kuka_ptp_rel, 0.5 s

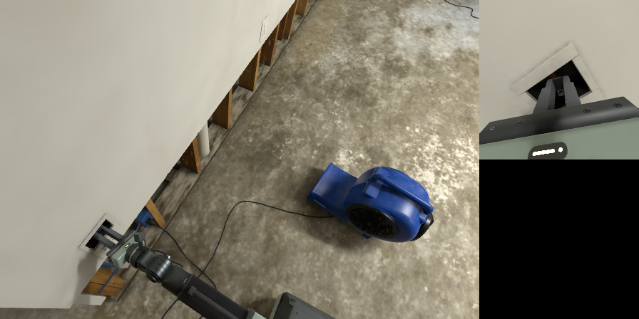R joints -87 175 15 -9 6, 91 947 637, 1 99 -15, 93 -7 -37, 18. Torso joints 176. Camera 76 468 1585, 46 18 -87, 45 -89 6

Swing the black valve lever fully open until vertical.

PTP_REL {A1 0.06, A2 0.6, A3 -5.48, A4 -0.60, A5 24.72}
GRIP(0.0)
